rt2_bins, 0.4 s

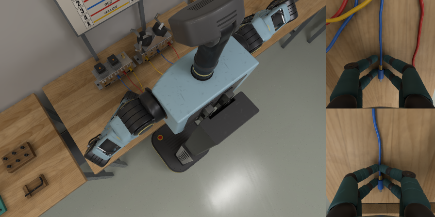R 262 -461 12, 0 0 -100, 100 0 0, 0, tips 19 -9 127, 19 4 125, -19 11 128, -19 -12 128. L 253 185 15, 0 0 -100, -99 15 0, 10, tips 19 12 131, 19 -13 132, -19 -14 132, -19 15 132. Base. Camera -114 265 1147, 25 -18 -95, -60 -80 -1

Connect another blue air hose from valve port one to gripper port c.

0 128 128 128 128 128 128 255 128 128 128 128 128 128 128 128 128 128 129 128 128 128 128 128 128 128 255 128 109 116 128 156 108 128 156 107 128 100 108 128 128 128
